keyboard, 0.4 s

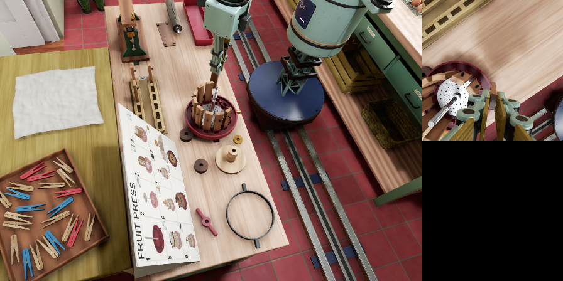R 88 631 638, -1 100 1, 47 -1 88, 9. Camera 816, 9 87 49, 99 -11 0

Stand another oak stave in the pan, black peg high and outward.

> d11 f15 s26 q11 x9
